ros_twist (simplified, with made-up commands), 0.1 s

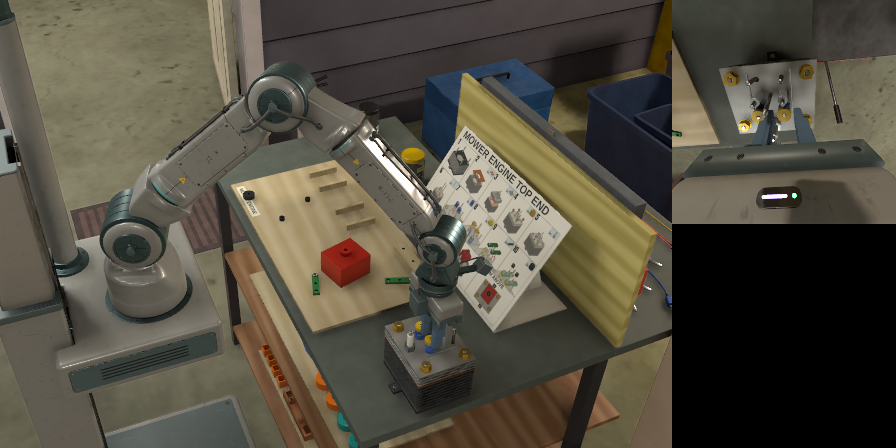R 519 -295 858, 0 0 -100, 2 -100 0, 27. Base. Camera -26 -1170 1926, 29 73 -62, 93 -38 0

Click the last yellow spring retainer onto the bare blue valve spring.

twist: {linear: {x: 0.001, y: -0.002, z: -0.004}, angular: {x: 0.00, y: 0.00, z: 0.00}}
gripper: {position: 0.027}
cmd_vel: {linear: {x: 0.000, y: 0.000}, angular: {z: 0.00}}
